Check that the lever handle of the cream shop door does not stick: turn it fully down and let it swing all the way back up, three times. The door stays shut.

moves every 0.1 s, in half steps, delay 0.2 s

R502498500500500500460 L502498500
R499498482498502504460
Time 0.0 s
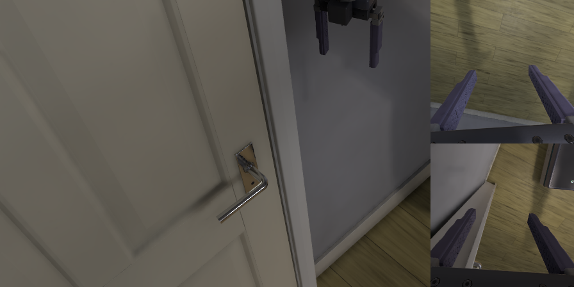C550 R524677430500600500585500448080e549614425 L619677200500600500585500448080e633614221

R495498454493506511460
R487496421487510517460
R477492395483512523460
R464486382482514529460
R454482381480516531460
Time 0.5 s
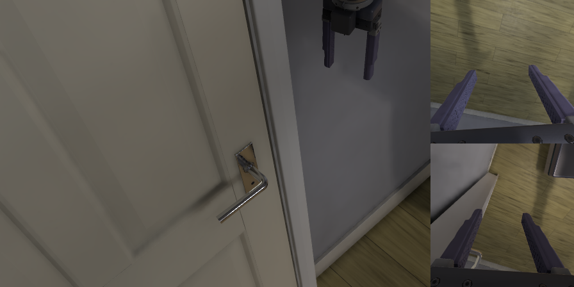C550 R521677414488599492581505442047e553614417 L619677200500600500585500448080e633614221

R444476387478518534460
R435470396476518534467
R426464405476518534500
R416460415476518534500
R407456426478518534500
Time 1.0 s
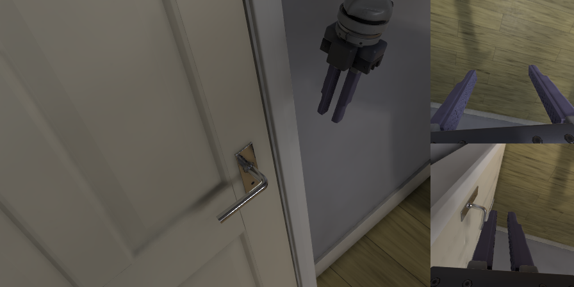C550 R508672391463591480571513430006e556614403 L619677200500600500585500448080e633614221

R400452439478518534500
R395448451478516532500
R389444459478516532500
R394444471480516529500
R404448480482514527500
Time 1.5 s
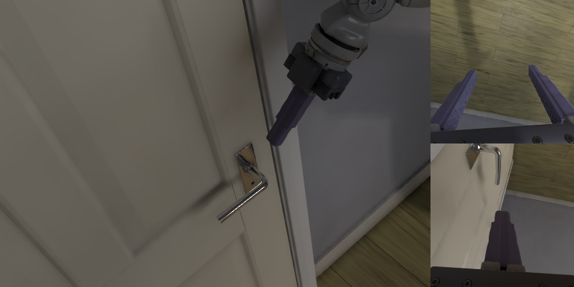C550 R481659376436572472554516417000e548614396 L619677200500600500585500448080e633614221

R423456489485510521500
R446468496491508515500
R470480500495504508500
hold
R498494500500500502500
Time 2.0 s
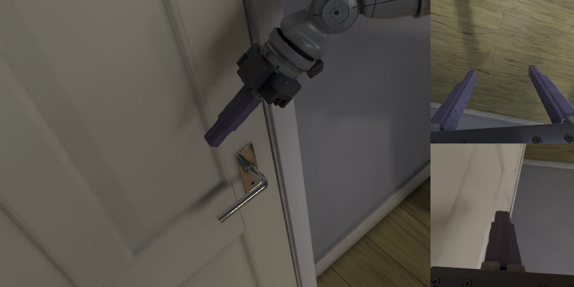C550 R467652373426560471546514413000e538614394 L619677200500600500585500448080e633614221

hold
hold
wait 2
R504496502
hold
hold
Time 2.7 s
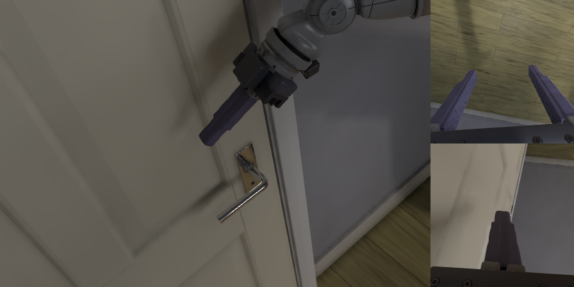C550 R467652373425560471546515413000e538614394 L619677200500600500585500448080e633614221

hold
R502498500
R502504500e500508500 L502506500e500508500
R502516500e500518500 L502516500e500518500
R502530500e500532500 L502532500e500532500
R502542500e498542498 L500544500e500542500
R502554500e498550498 L500556500e500550500
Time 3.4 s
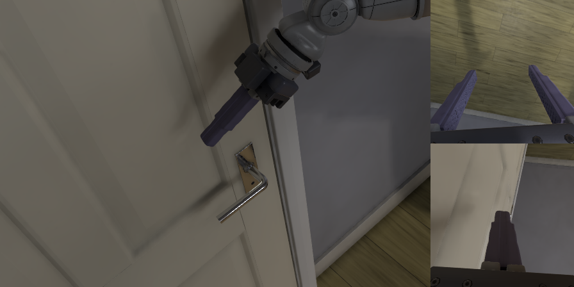C550 R467654374425560471546515413000e539617394 L619679200500600500585500448080e633617221

R500560500e494552498 L500562500e500552500
R500558500e494550498 L502562500e500550500
R502556500e496550498 L502562500e500550500
R502552500e500550500 L502560500e500550500
R502554500e498550498 L502562500e500550500
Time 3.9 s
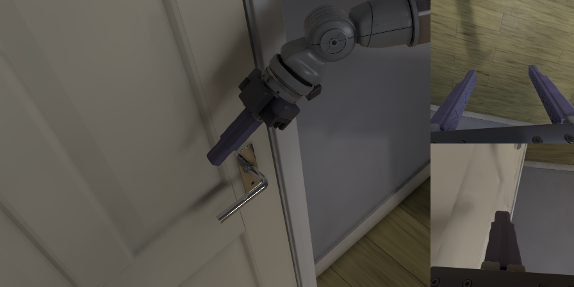C550 R467667373426561471546515413000e538630394 L619691200500600500585500448080e633630221

R502552500e500550500 L502562500e500550500
R502554500e500550500 L502562500e500550500
R502554500e498550500 L502562500e500550500
R502554500e498550500 L500562500e500550500
R502554500e498550500 L500562500e500550500
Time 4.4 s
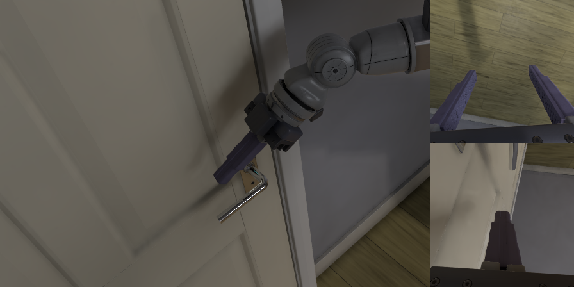C550 R467679373426561471546515413000e538642394 L619704200500600500585500448080e633642221

R502554500e498550500 L500562500e500550500
R500552500e500550500 L502560500e500550500
R500544500e502550502 L502554500e500550500
R500534500e506544502 L502542500e500544500
R502518500e504526502 L502524500e500526500
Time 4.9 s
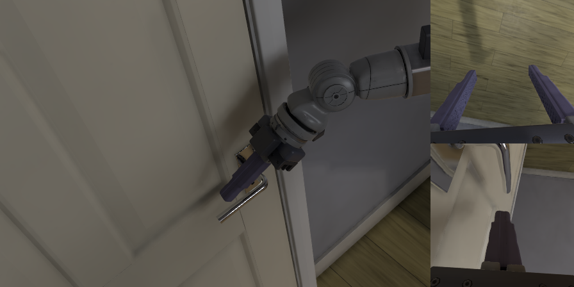C550 R467692373426561471546515413000e538655394 L619716200500600500585500448080e633655221

hold
hold
hold
hold
R500512498506500494500
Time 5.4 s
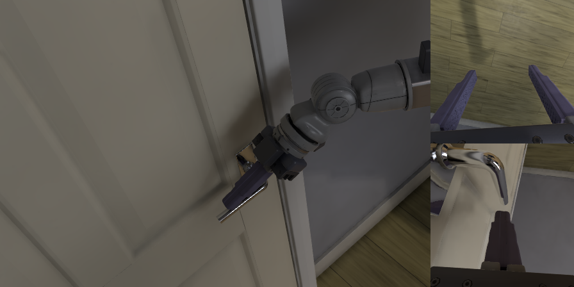C550 R467696373425559471546515413000e538658394 L619721200500600500585500448080e633658221

R498526496511500485500
R498542496517500479500
R500550500520500473500
R504552504524500470500
R509552509524500468500
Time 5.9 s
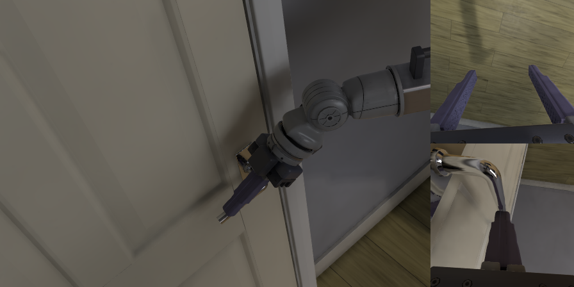C550 R466702373433571477548517414000e533658390 L620721200500600500585500448080e633658221

R513548513526500468500
R517542515524502468500
R519532519520502475500
R519520519513502481500
R515510517
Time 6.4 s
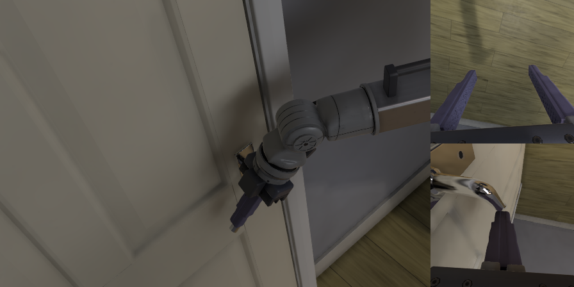C550 R468713375452587493552522418000e523658383 L620721200500600500585500448080e633658221

hold
R513504513502502496500
hold
hold
R507500508500500498500
R502496504498500502500
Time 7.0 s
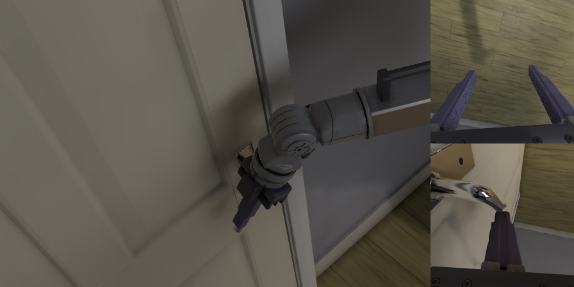C550 R469714375454589494553522418000e522658383 L619721200500600500585500448080e633658221

R496482498489500513500
R490466495482500523500
R488456495476500530500
R490450497476502532500 L500498500
R494444500476502532500
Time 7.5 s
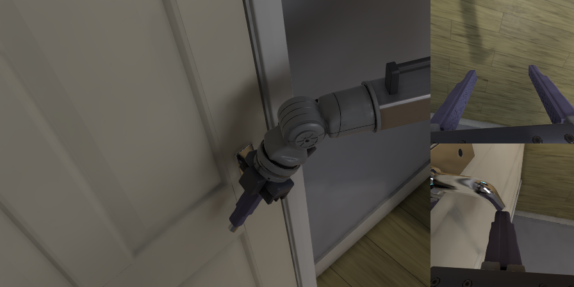C550 R467709373443580484551519416000e527658387 L620721200500600500585500448080e633658221

R498442502478500532500
R502448506480500525500
R504462506487502519500
R502490502498502504500
R502516496507500491500
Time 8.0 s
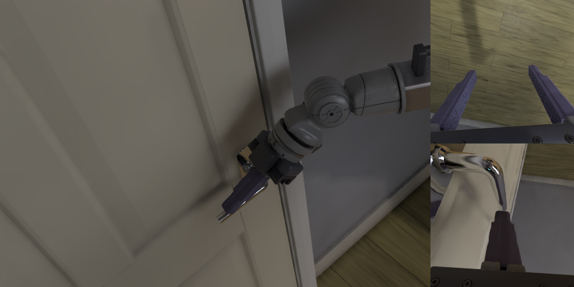C550 R466697373427562472547515413000e537658393 L619721200500600500585500448080e633658221

R500540496517500479500
R502550500520500473500
R506554504524500468500
R511552509524500468500
R515548513526500468500
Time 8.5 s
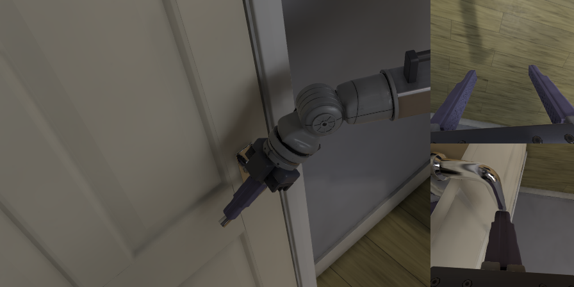C550 R466705373437575480549519415000e530658388 L619721200500600500585500448080e633658221

R519542515524500468500
R519530517518502475500
R517518517511502483500
R511504509504500494500
R502496504498500502500
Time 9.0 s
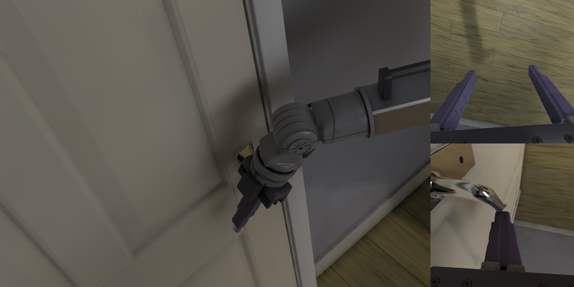C550 R469714375454589494553522418000e522658383 L619721200500600500585500448080e633658221

R496482496489500515500
R489466493480500525500
R489456493476500530500
R492450495474500532500
R496446498476500532500
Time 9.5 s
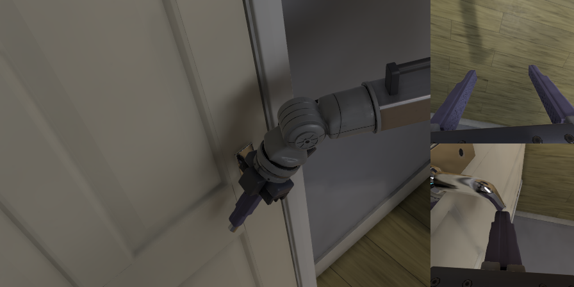C550 R467708373442580484550520416000e528658387 L619721200500600500585500448080e633658221

R500442502476500532500
R502448504480500525500
R504462506485502519500
R504490502496502504500
R502516498507500491500
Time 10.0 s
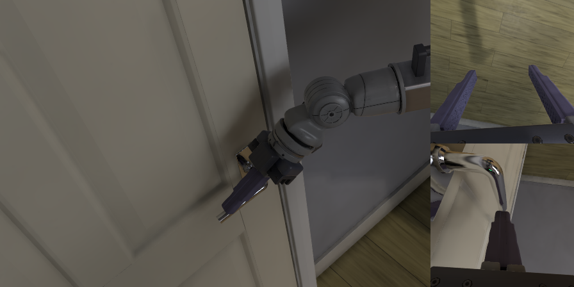C550 R466697373427562471547515413000e537658393 L619721200500600500585500448080e633658221

R500540496517500479500
R500550500522500472500
R506554504524500468500
R511552507526500468500
R515548511526500466500
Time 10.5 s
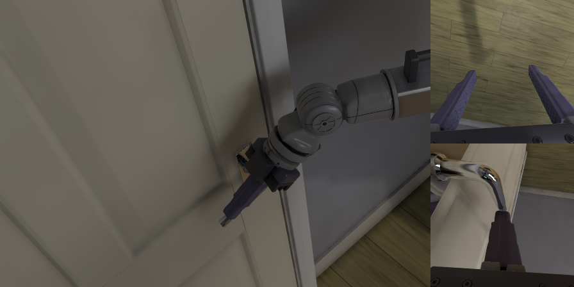C550 R466705373437575480549519415000e530658388 L619721200500600500585500448080e633658221

R519542515524500468500
R519530517516502475500
R519518517511502483500
hold
hold
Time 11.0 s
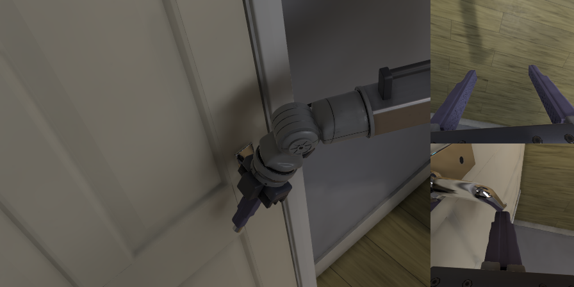C550 R469714375454589494553522418000e522658383 L619721200500600500585500448080e633658221

hold
R506498506496500502500
R498488500493500509500
R494476494485500517500
R490466495482500523500
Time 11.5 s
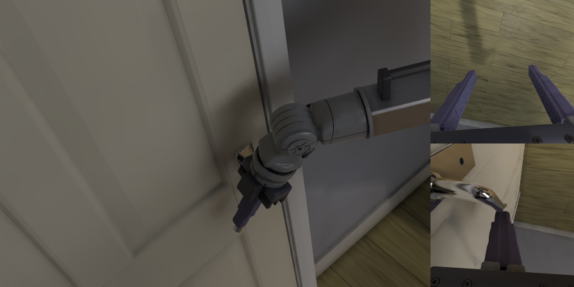C550 R468713375451587492553522418000e524658384 L619721200500600500585500448080e632658221

R492458495478500528500
R494454496478500528500
R496450498478502528500
R500446500478502528540
R506446502480502527540
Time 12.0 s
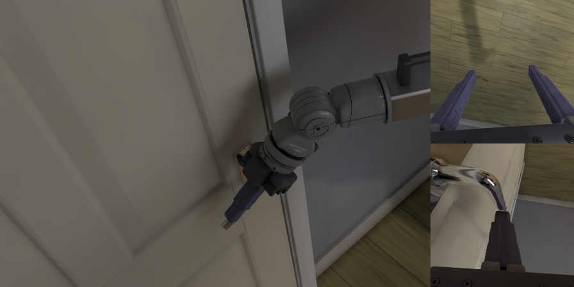C550 R466703373434572477549517414000e532658390 L619721200500600500585500448080e633658221

R514448499482500525540
R529452484483500523540
R548458467487500519540
R567466449491500515540
R577476445493500511540
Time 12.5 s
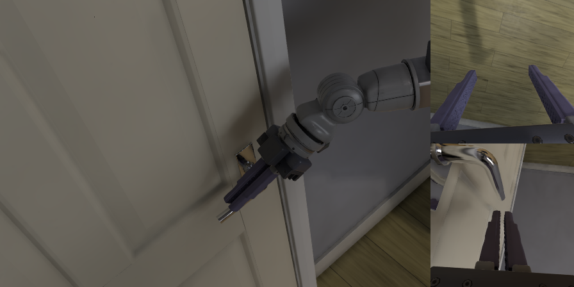C550 R471692370422554468545513412015e544658392 L619721200500600500585500448080e633658221

R577484445494500506540
R567490453496500504540
R548494465498500502538
R533496478
R515498489
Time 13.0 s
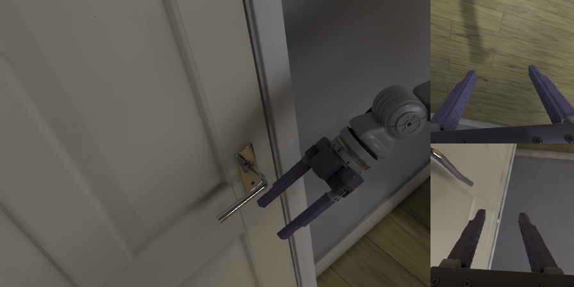C550 R487689359419549467544512411060e562658385 L619721200500600500585500448080e633658221

hold
hold
R502498500
hold
hold
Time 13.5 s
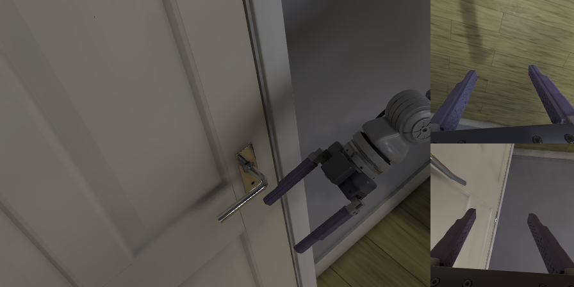C550 R489689357419549466544512411080e564658384 L619721200500600500585500448080e633658221

hold
hold
hold
hold
hold
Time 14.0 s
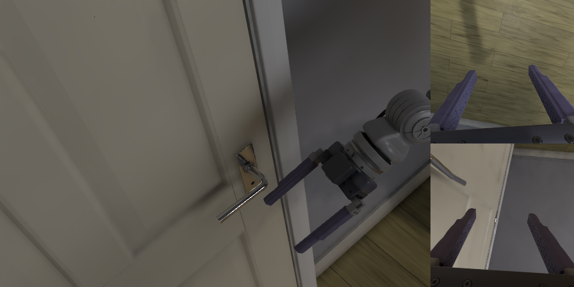C550 R489689357419549466544512411080e564658384 L619721200500600500585500448080e633658221

done
